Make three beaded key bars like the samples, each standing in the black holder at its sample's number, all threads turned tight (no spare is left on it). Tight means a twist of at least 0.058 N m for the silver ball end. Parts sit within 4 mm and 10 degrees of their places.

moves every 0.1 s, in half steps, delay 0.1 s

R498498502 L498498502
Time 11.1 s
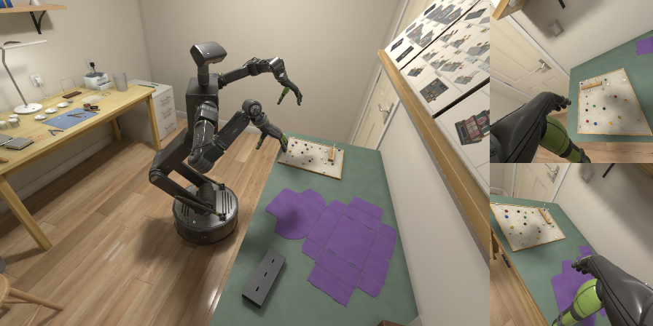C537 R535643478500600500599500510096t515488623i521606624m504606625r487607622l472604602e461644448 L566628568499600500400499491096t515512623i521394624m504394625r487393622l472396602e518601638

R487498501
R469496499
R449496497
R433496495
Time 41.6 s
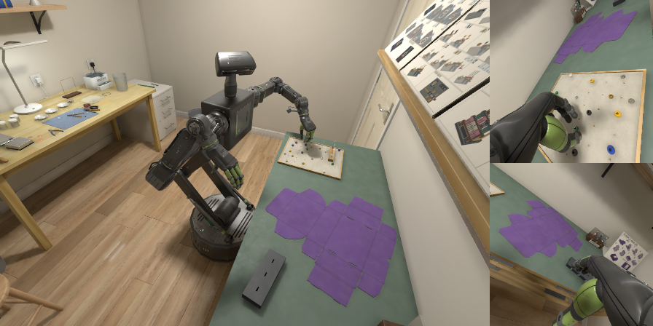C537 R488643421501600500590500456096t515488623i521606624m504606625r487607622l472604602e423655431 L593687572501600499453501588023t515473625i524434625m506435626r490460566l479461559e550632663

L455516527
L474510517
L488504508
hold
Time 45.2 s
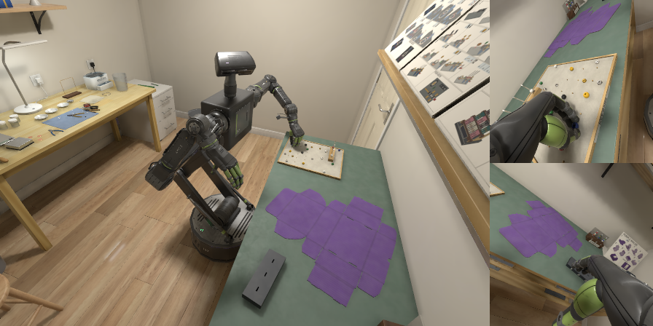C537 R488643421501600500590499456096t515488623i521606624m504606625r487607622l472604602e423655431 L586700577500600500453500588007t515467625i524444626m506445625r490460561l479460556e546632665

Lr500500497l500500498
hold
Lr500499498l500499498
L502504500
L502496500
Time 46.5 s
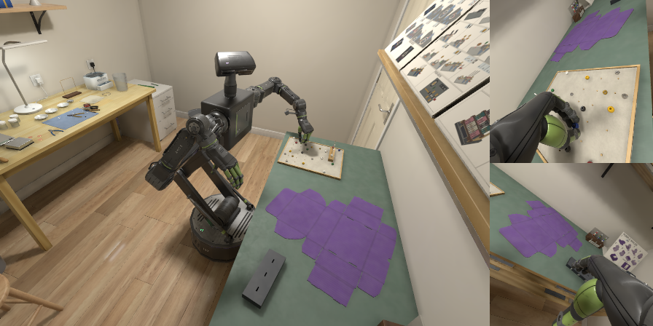C537 R488643421501600500590500456096t515488623i521606624m504606625r487607622l472604602e423655431 L602688567499600500453500588007t515467625i524445626m506445625r490458558l478459552e561634656

L589466448e571496440
L585468449
L587466448
L587468448
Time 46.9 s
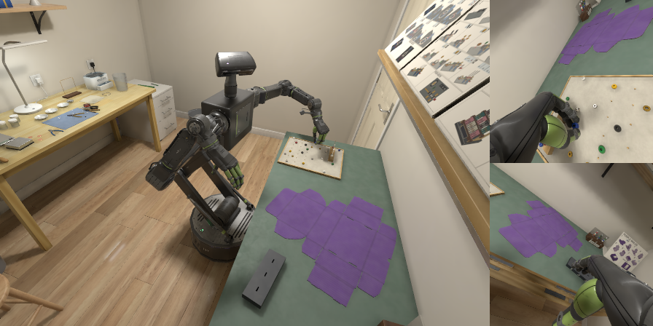C537 R488643421501600500590500456096t515488623i521606624m504606625r487607622l472604602e423655431 L621681556499600500453500588007t515467625i524445626m506445625r490458558l478459552e575633642

L583470451
L568478460
L552490470
L530504484e517498471
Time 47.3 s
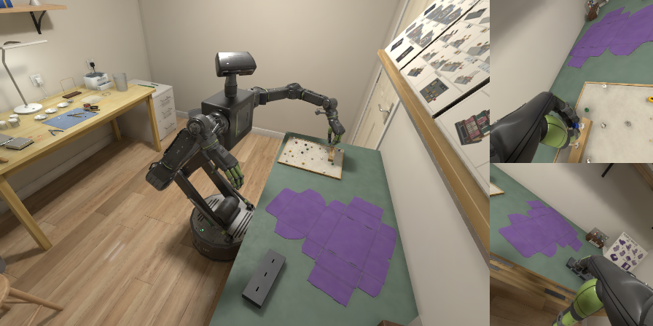C537 R489643420500600500590500456096t515488623i521606624m504606625r487607622l472604602e423655431 L637676546499600500453500588007t515467625i524445626m506445625r490458558l478459552e584633629

L511514494m499506497r500499500e507498489
hold
L500502502
hold
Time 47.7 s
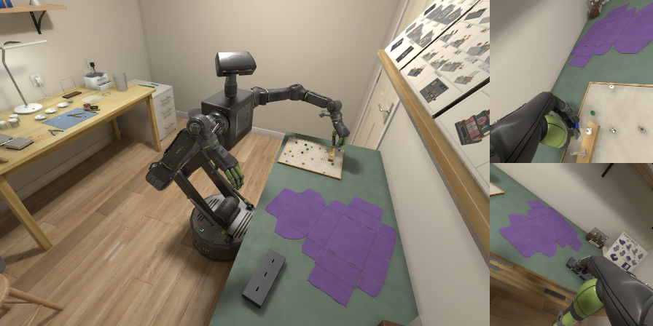C537 R489643420500600500590500456096t515488623i521606624m504606625r487607622l472604602e423655431 L640678544500600500453500588006t515467625i524445626m506446625r490458558l478459552e585633627

hold
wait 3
L497498503
hold
L498498502
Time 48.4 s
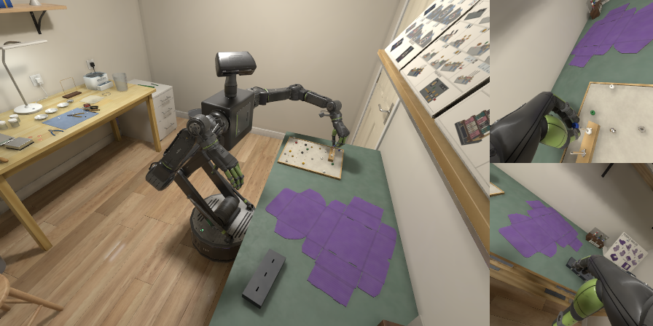C537 R489643420500600500590500456096t515488623i521606624m504606625r487607622l472604602e423655431 L640678544500600500453500588006t515467625i524445626m505446625r490458558l478459552e585633628

hold
hold
L498506500
L498514498
L498518500
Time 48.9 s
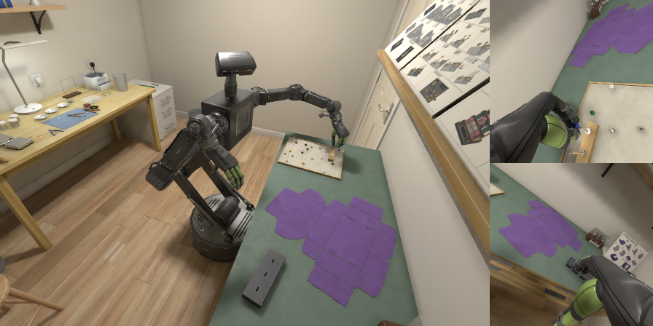C537 R489643420500600500590500456096t515488623i521606624m504606625r487607622l472604602e423655431 L639679544500600500453500588006t515467625i524445626m505446625r490458558l478459552e585633627

L500514502
L500506502
hold
hold
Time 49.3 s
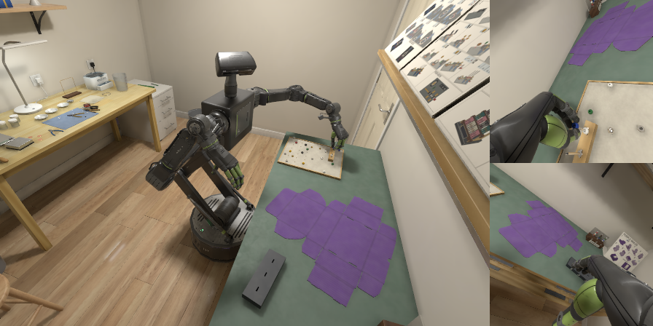C537 R489643420500600500590500456096t515488623i521606624m504606625r487607622l472604602e423655431 L639681544500600500453500588006t515467625i524445626m505446625r490458558l478459552e585634627

L500512502
L500528502
L500536502
L500534500
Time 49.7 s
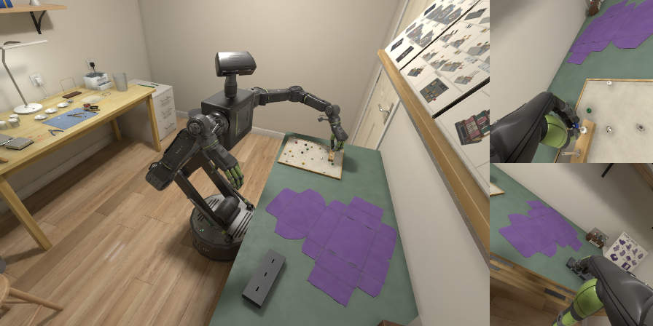C537 R489643420500600500590500456096t515488623i521606624m504606625r487607622l472604602e423655431 L639686544500600500453500588006t515467625i524445626m505446625r490458558l478459552e585636627

L500526500
L498518502m500504498
L498508502
hold
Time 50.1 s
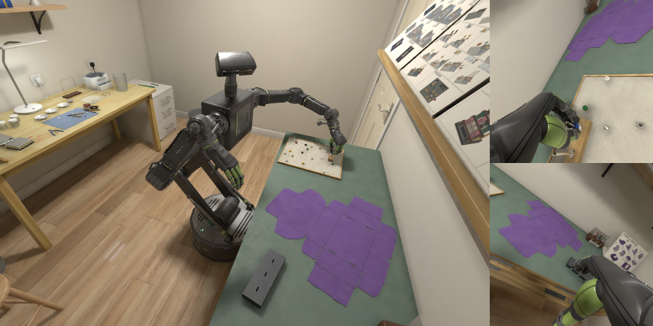C537 R489643420500600500590500456096t515488623i521606624m504606625r487607622l472604602e423655431 L639691544500600500453500588006t515467625i524445626m506446625r490458558l478459552e585638627

hold
Lt500495499i499503499m500502499
Lt501500500i500501500m500501500
Lt500502500i500498500m500498500
Lt500504500i500496500m500496500
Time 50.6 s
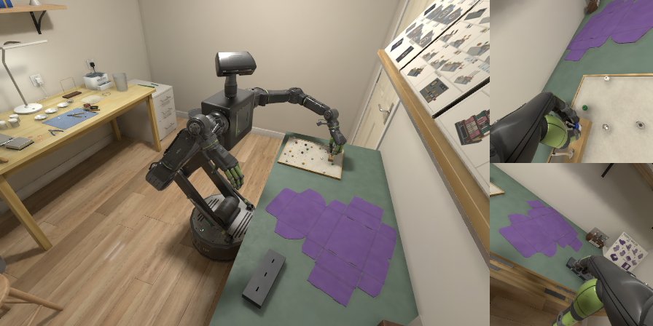C537 R489643420500600500590500456096t515488623i521606624m504606625r487607622l472604602e423655431 L639691544500600500453500588009t515469625i524444626m506445625r490458558l478459552e585638627

Lt500507499i500488500m500489500r500500502l500500502
Lt500505499i500491500m500490500r500500503l500501504
Lt500501499r500502506
Lt500498500i499500500m501498500l501502503
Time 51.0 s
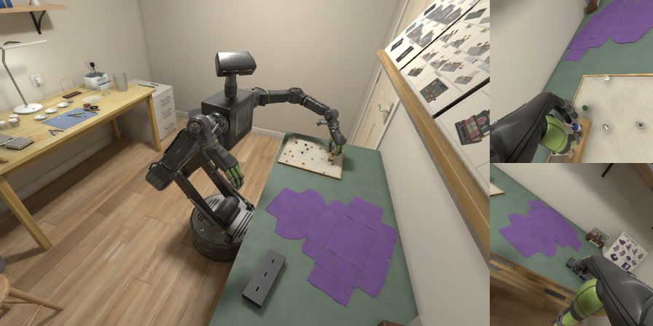C537 R489643420500600500590500456096t515488623i521606624m504606625r487607622l472604602e423655431 L639691544500600500453500588024t515474624i524434626m506434625r490459562l478460556e585638627

L500488502r500502503l501501503
L500468502r500500502l501501503
L500452502r500500502
L500442502
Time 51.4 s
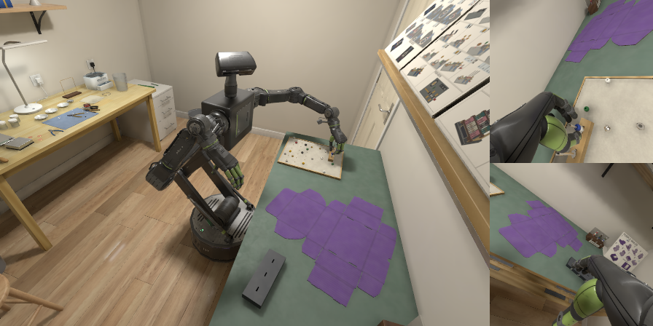C537 R489643420500600500590500456096t515488623i521606624m504606625r487607622l472604602e423655431 L639685544500600500453500588023t515472625i523435626m507434625r490460565l479461559e585636627

L500448502
L500460502e502480498
L500478500
L500490500
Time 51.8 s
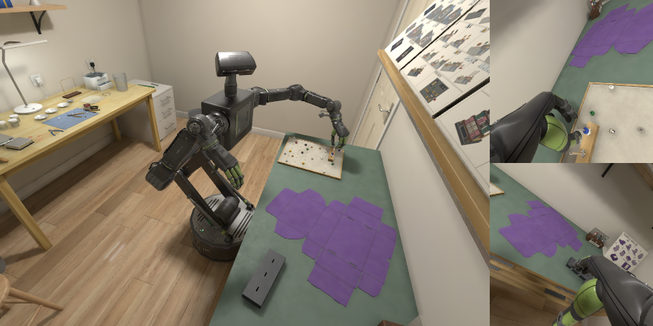C537 R488643420500600500590500456096t515488623i521606624m504606625r487607622l472604602e423655431 L639677544500600500453500588023t515472625i523435626m507434625r490460566l479461559e585633627

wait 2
Lt500501500i500498500
Lt500509502i499488502m499507496
Lt500523502i497474502m498521476
Lt500533499i493468498m499521460
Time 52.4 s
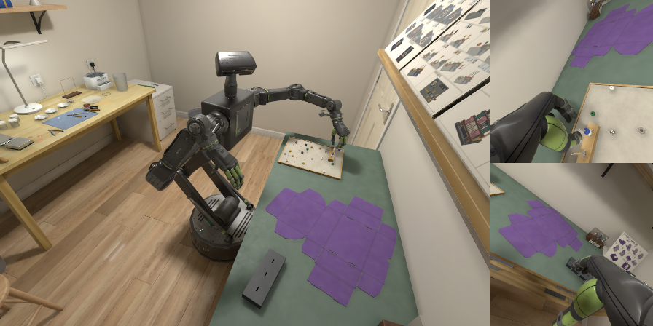C537 R489643420500600500590500456096t515488623i521606624m504606625r487607622l472604602e423655431 L639677544500600500453500588034t515482627i522421628m506445616r490460566l479461559e585632627

Lt500530496i493474495m500512460
Li498485496m501502479
Li498494498m501499490
hold
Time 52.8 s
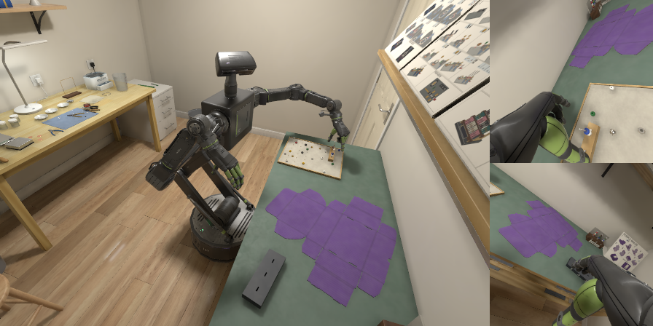C537 R489643420500600500590500456096t515488623i521606624m504606625r487607622l472604602e423655431 L639677544500600500453500588070t514511623i517395624m506457578r490460566l479461559e585632627

hold
Lm500500499
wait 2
L495492503t501487502i500512502
L491488502t501483500i500519497
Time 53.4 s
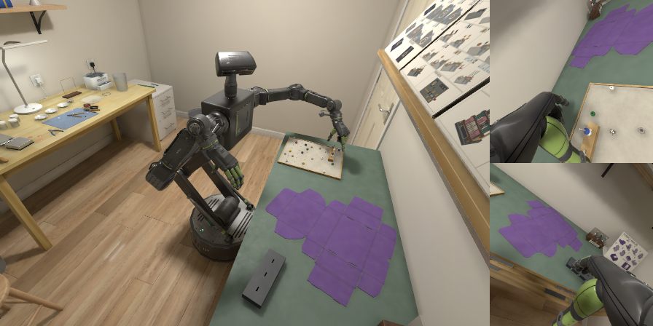C537 R489643420500600500590500456096t515488623i521606624m504606625r487607622l472604602e423655431 L639676544500600500453500588067t515509623i515398624m506456575r490460566l479461559e585632627

L485494501t500484496i500516494
L480506500t500488489i501515483
L477514501t501489484i501511486
L475514501t501489488i501510492
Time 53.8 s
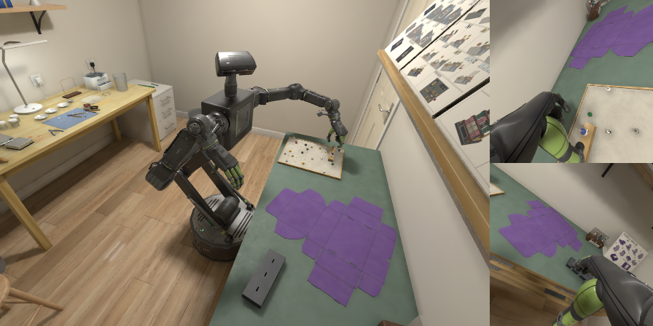C537 R489643420500600500590500456096t515488623i521606624m504606625r487607622l472604602e423655431 L635677544500600500453500588034t516488614i516422609m506456575r490460566l479461559e584633629

L475516501t501487493i501510498
L476516499t501490498i501505500
L476516499t501491499i501505500
L475514501t499502500i500501500
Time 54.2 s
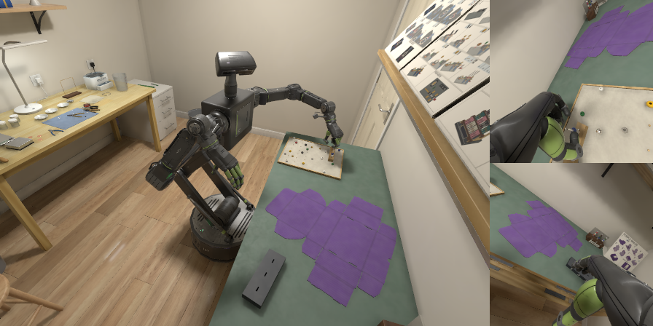C537 R489643420500600500590500456096t515488623i521606624m504606625r487607622l472604602e423655431 L629681543500600500453500588015t517474607i517431608m506456575r490460566l479461559e582634632

L475514501t499503499i500504499m500500497r500500498l500500498
L475514501t500499500i500503500m500500499r500500501l500500501
L475516501i500502500m500500501r500500501l500500501
L477516501t501496500
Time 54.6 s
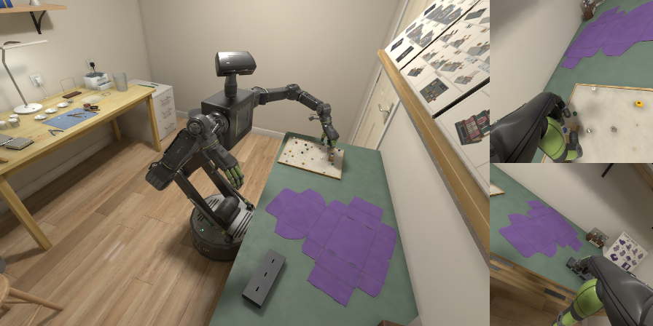C537 R488643420500600500590500456096t515488623i521606624m504606625r487607622l472604602e423655431 L625684543500600500453500588014t517475607i517434608m506457573r490460566l478461560e581635634

L476516499t500500499i500502499m500500501
L476514499t500498499i500504499m500500497r500500497l501500498
L476514499t500500499i500501500m500499500r500500499l501500500
L477514501t500497499i500502499m500500499r500500499l500500499
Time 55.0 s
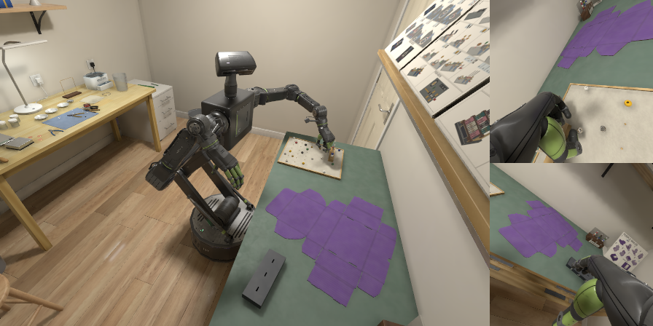C537 R488643420500600500590500456096t515488623i521606624m504606625r487607622l472604602e423655431 L620687543500600500453500588011t517473606i518436607m506457573r490460565l479461559e580636635

L475516501t501499501i500498501m500500502r500500501l500500501
L476516499r500500501
L476514499t500501501
L478514499
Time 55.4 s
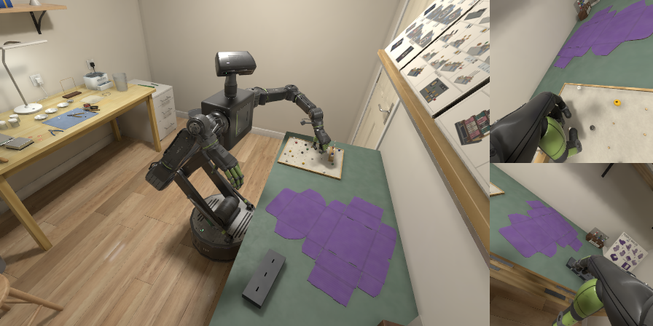C537 R488643420500600500590500456096t515488623i521606624m504606625r487607622l472604602e423655431 L615691543500600500453500588011t518472607i518434608m506457574r490460566l479461559e579637637

L477514501e497498505
L482512500
L488506499
L496502501
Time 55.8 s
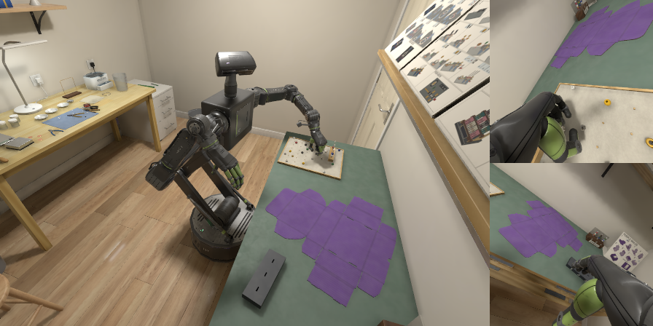C537 R488643420501600500590500456096t515488623i521606624m504606625r487607622l472604602e423655431 L610694542500600500453500588011t517472607i518434608m506457574r490460566l479461560e579637637

hold
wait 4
L502500500
hold
hold
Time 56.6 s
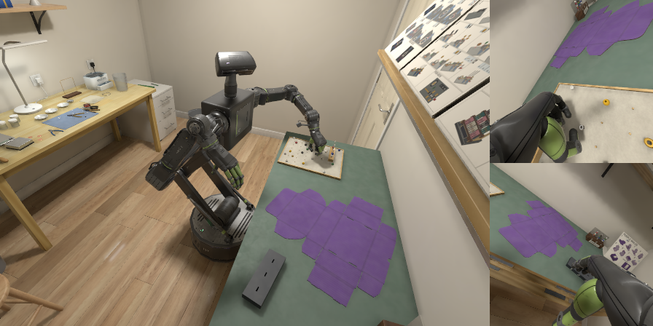C537 R488643420501600500590500456096t515488623i521606624m504606625r487607622l472604602e423655431 L611694542500600500453500588011t517472607i518434608m506457574r490460566l479461560e579637637

hold
L502520502
L502538502
L502544502
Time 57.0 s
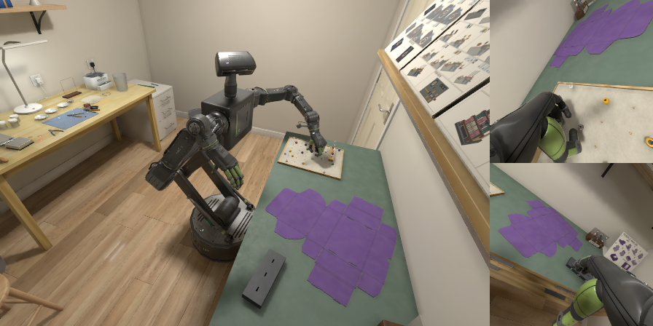C537 R488643420501600500590500456096t515488623i521606624m504606625r487607622l472604602e423655431 L611699542500600500453500588011t517472607i518434608m506457574r490460566l479461560e579639637

L502542502
L500532502
L500522500
L500510500
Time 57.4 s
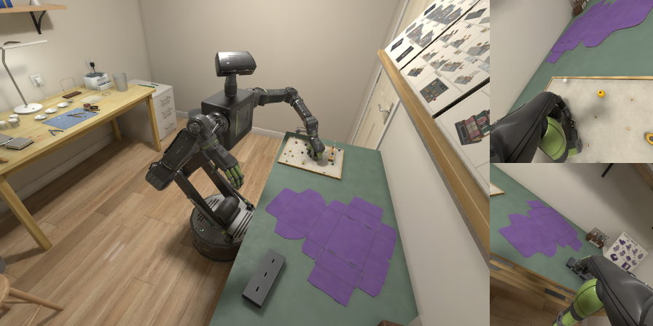C537 R488643420501600500590500456096t515488623i521606624m504606625r487607622l472604602e423655431 L611705543500600500453500588011t517472607i518434608m506457574r490460566l479461560e579641636

hold
hold
Lt500495500i500504500
hold
Li500505500
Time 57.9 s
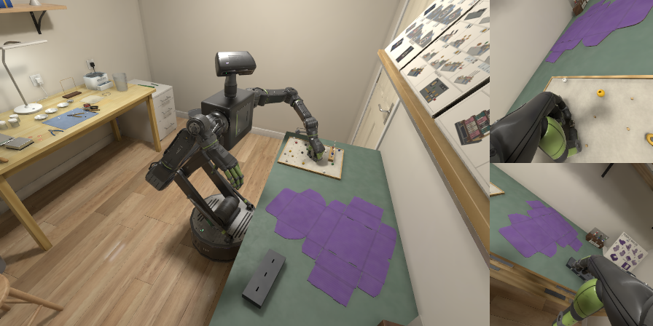C537 R488643420501600500590500456096t515488623i521606624m504606625r487607622l472604602e423655431 L611705542500600500453500588007t517469606i518437607m506457574r490460566l479461560e579641636

L500502502i500504501
Lt500498500i500504501
Li500504500
Lt500497500i500505500
Lt500501500i500501500
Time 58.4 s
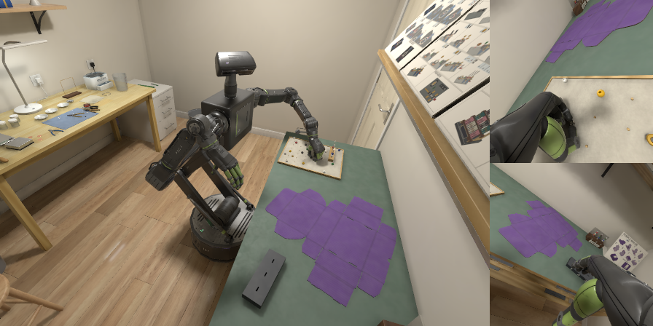C537 R488643420501600500590500456096t515488623i521606624m504606625r487607622l472604602e423655431 L611705542500600499453501588001t517466607i518442608m506457574r490460566l479461560e579641636

Lt501498498i501502498m500500498r500500498l500500498
Li501502498m500500497r500500497l501500497
Lt501496498i501503499m500500497r500500497
Lt500497499i500503500m500500497r500500497l501499497
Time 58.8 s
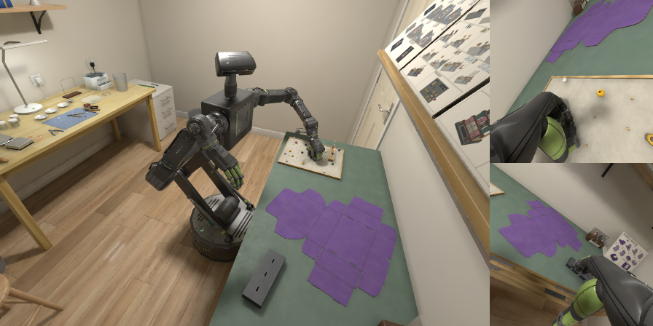C537 R488643420501600500590500456096t515488623i521606624m504606625r487607622l472604602e423655431 L611705542500600500453500588001t518466605i519443607m506457572r490460563l479461557e579642636

Lm500500497r500500497
Lm500500497r500500497l500500498
Lm500500497r500499497l500500498
hold
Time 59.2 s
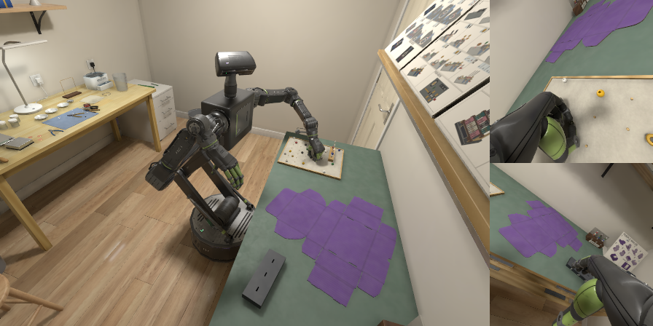C537 R488643420501600500590500456096t515488623i521606624m504606625r487607622l472604602e423655431 L611705542500600500453500588001t517466606i519443607m506456568r490460560l479460554e579642636

L500498502m500500497l500499499
L500488502
L502472502t501497499i501504498m500499498r500499499l500499499
L502452502
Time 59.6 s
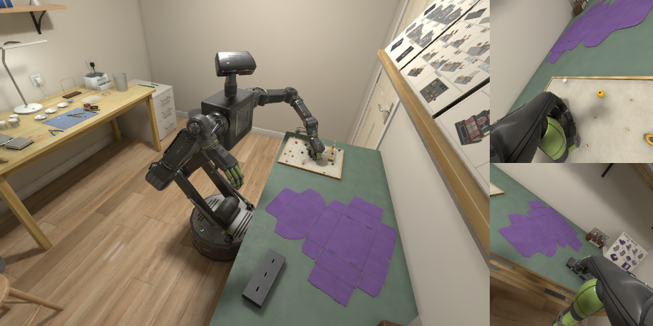C537 R489643420500600500590500456096t515488623i521606624m504606625r487607622l472604602e423655431 L611703543500600500453500588001t518466606i519443608m506456565r490459558l478459553e579641637

L515442507
L541438519
L565446531
L582452537e502482498
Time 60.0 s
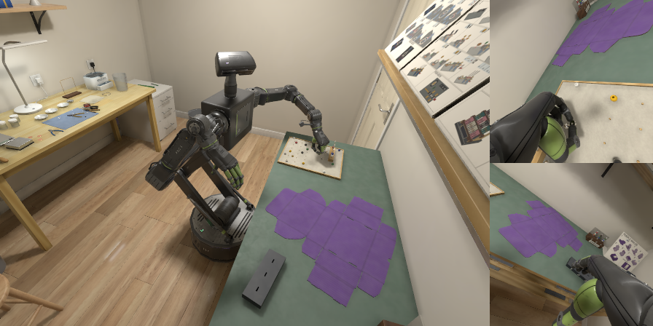C537 R488643420501600500590500456096t515488623i521606624m504606625r487607622l472604602e423655431 L621689547500600500453500588001t518466606i519444607m506456564r490458558l478459552e578637638

L587458540e508482490
L589458540
L582466537
L567474529
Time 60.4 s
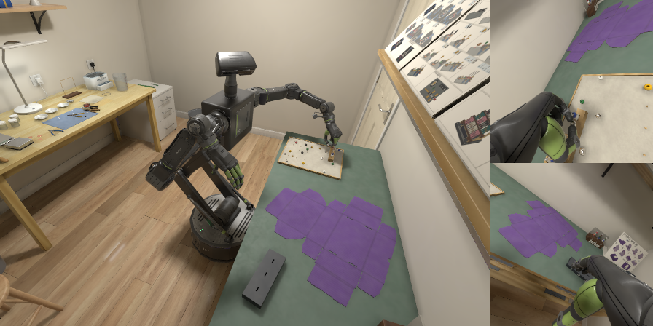C537 R489643421500600500590500456096t515488623i521606624m504606625r487607622l472604602e423655431 L638682554500600499453500588001t518466606i519443607m506456564r490458558l478459552e580634635

L546486523
L524502513
L509510504
hold
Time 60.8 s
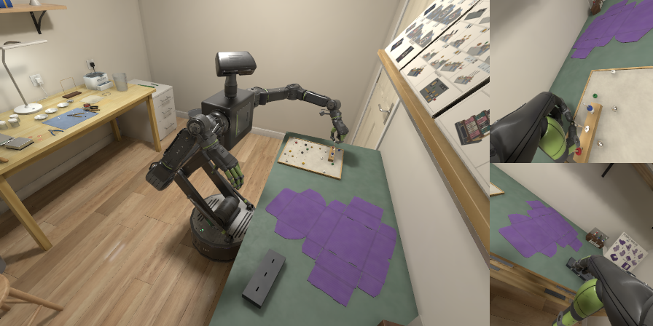C537 R489643421500600500590500456096t515488623i521606624m504606625r487607622l472604602e423655431 L644682557500600500453500588001t518466606i519443607m506456564r490458558l478459552e582635633

hold
L498498502
hold
hold
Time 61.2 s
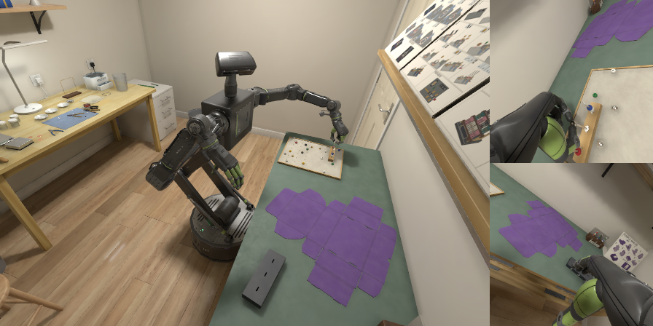C537 R489643421500600500590500456096t515488623i521606624m504606625r487607622l472604602e423655431 L644682557500600500453500588001t518466606i519443607m506456564r490458558l478459552e582635633

hold
L504508499
L507516497
L505518497
L502514500
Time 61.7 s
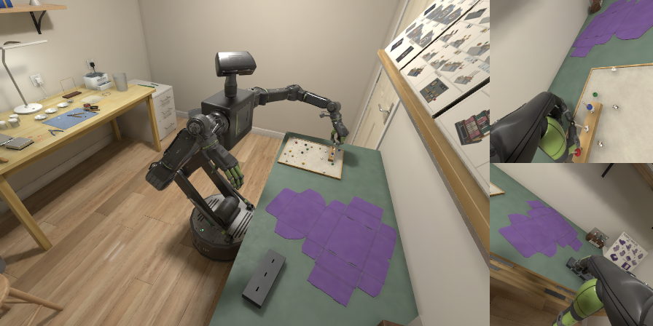C537 R489643420500600500590500456096t515488623i521606624m504606625r487607622l472604602e423655431 L645685556500600500453500588001t518466606i519443607m506456564r490458558l478459552e582636632

hold
L498502502
hold
hold
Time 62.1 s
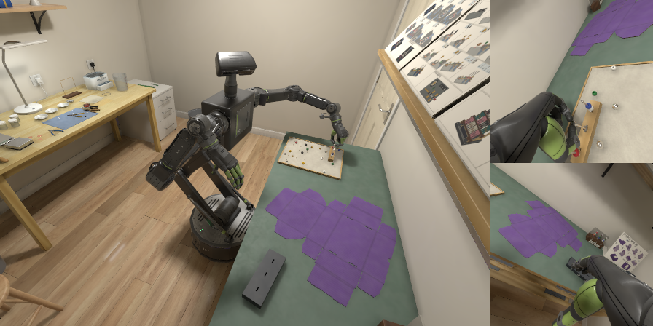C537 R489643421500600500590500456096t515488623i521606624m504606625r487607622l472604602e423655431 L645686556500600500453500588001t518466606i519443607m506456564r490458558l478459552e582636632

L500516500
L500534500
L500546502
L500544502t500496498i500503499r500499499
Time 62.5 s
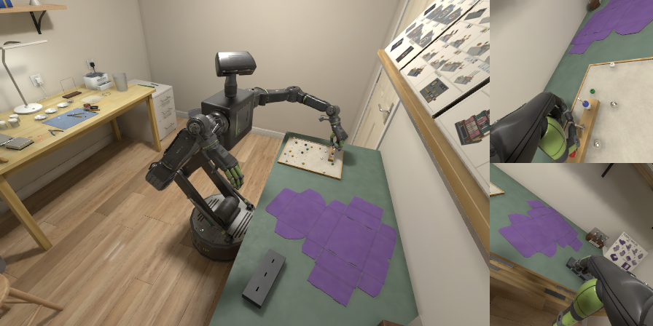C537 R489643420500600500590500456096t515488623i521606624m504606625r487607622l472604602e423655431 L645692556500600500453500588001t518466606i519443607m506456564r490458558l478459552e582639632

L500536500
L500524500
L498512502
L500502502500500500500
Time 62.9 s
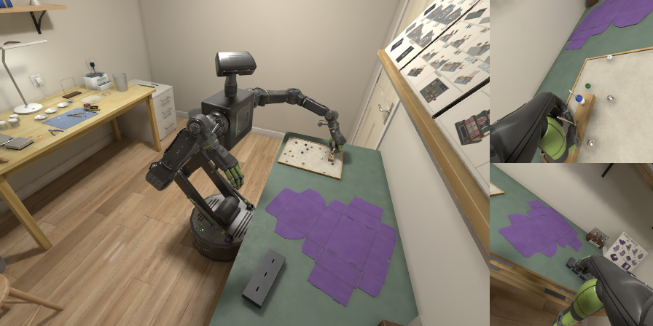C537 R489643420500600500590500456096t515488623i521606624m504606625r487607622l472604602e423655431 L645698556500600500453500588001t518466606i519443608m506456564r490457557l478459552e582641631

L500498502t500497499i500502499m500500501r500500501l501500501
Lm500500502r500501502
Lt500498499
Lt500499500i500501500m500500499r500500499l499500500
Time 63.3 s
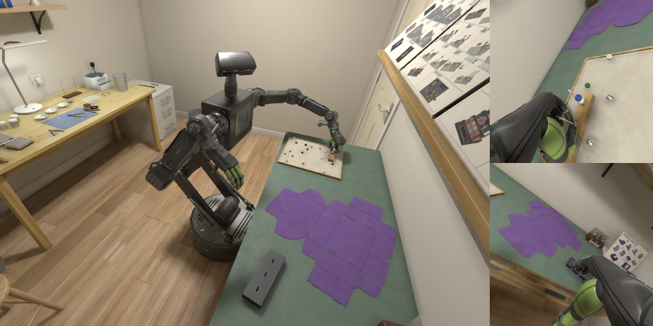C537 R489643420500600500590500456096t515488623i521606624m504606625r487607622l472604602e423655431 L645698556500600500453500588001t518465606i518443608m506456566r490458559l479459553e582641631

Lt500501500i500499500l499500499
Lt500504500i500497500
Lt500506500i499494500
Lt500505501i499492500m500501504r500501504l501500502
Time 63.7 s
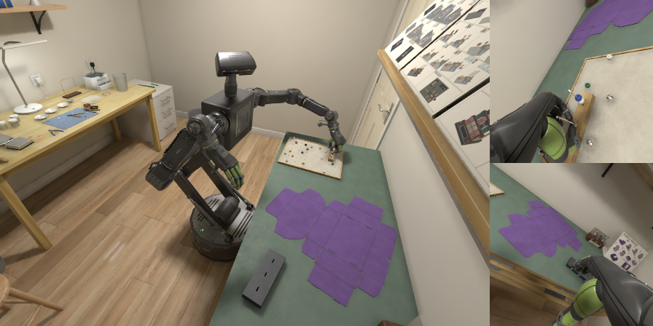C537 R489643420500600500590500456096t515488623i521606624m504606625r487607622l472604602e423655431 L645698557500600500453500588006t518469606i518440608m506456564r490458557l478459552e582641631

Lt500503500m500500506l500500503
Lm500500506l501501505
L500494500m500500505r500500502
L500478500m500500504r500500502l500500502e502482500
